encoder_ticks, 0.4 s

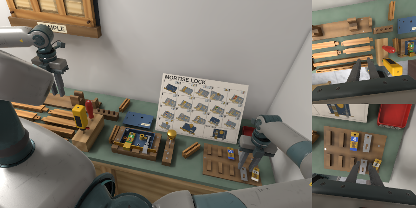R joints 101 58 -119 89 96 -70 12, 620 -463 44, 0 0 -100, 28 -96 0, 34. L joints 130 72 -117 129 -74 92 70, 426 384 232, -1 0 -100, 28 -96 0, 24. Torso joints 688. Base. Camera -41 -332 805, 69 34 -64, 47 -88 5
3194,2703,693,3058,3144,1249,2190,34,3525,2871,716,3516,1208,3091,2848,24,688,0,0,2048

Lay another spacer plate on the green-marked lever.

3194,2702,693,3060,3143,1249,2193,35,3525,2871,716,3516,1208,3091,2848,24,688,0,0,2048
